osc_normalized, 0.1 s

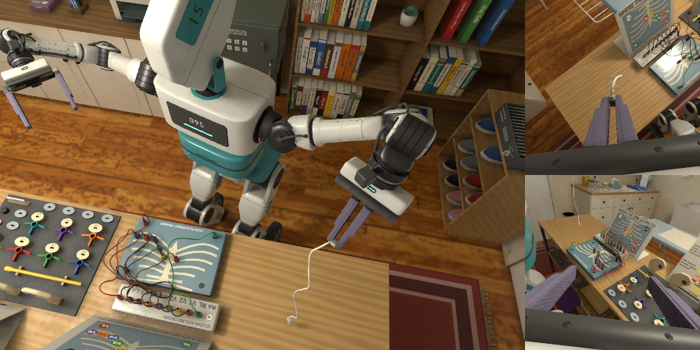R 309 -432 352, 42 79 -44, 88 -47 0, 128. L 327 484 487, 44 -12 -89, -26 -97 0, 11. Base. Camera 639 459 1145, -48 -24 -84, -47 88 2

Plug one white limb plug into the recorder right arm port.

[0.000, 0.000, 0.000, 0.000, 0.000, 0.000, -1.00, 0.006, 0.002, 0.030, -0.007, -0.026, -0.007, 1.00, 0.000, 0.000, 0.000]
